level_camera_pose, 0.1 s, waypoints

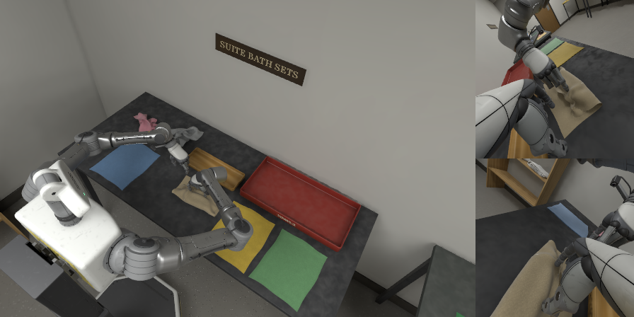R -132 1381 908, 0 100 0, -89 0 45, 46, tips 12 8 134, 16 94 136, 7 47 80, -11 44 71. L -230 1335 1025, 0 100 0, -83 1 55, 45, tips 12 -8 134, 16 -93 135, 6 -47 81, -11 -43 71. Base. Camera 1433, 4 77 64, 100 -6 0
R467845477500600500411500545046t500500500i500500500m500500500r500500500 L442834506500600500417501555045t500500500i500500500m500500500r500500500 B500500500

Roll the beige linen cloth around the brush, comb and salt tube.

R467847477500600500411500545046t500501500 L443834506t500499500i500501500 B500499500
